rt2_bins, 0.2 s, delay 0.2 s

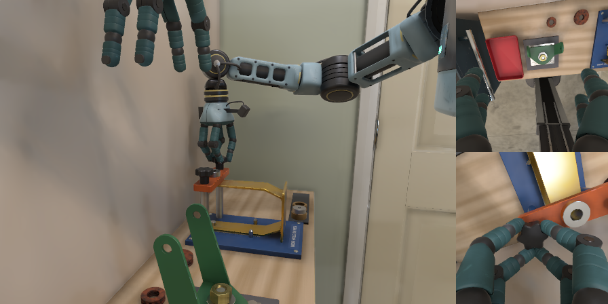R 541 -278 173, -4 2 -100, 23 97 1, 17, tips 20 -16 134, 19 17 131, -19 8 131, -19 -3 128. L 429 140 378, 0 0 -100, 0 -100 0, 112, tips 19 66 131, 19 -66 131, -19 -66 131, -19 66 131. Base. Camera 227 471 349, 35 -91 -20, -93 -36 1

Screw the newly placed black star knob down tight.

0 128 128 128 128 128 128 248 128 128 128 128 128 128 128 128 128 128 128 128 128 128 128 128 128 128 0 128 128 128 128 128 128 128 128 128 128 128 128 128 128 128
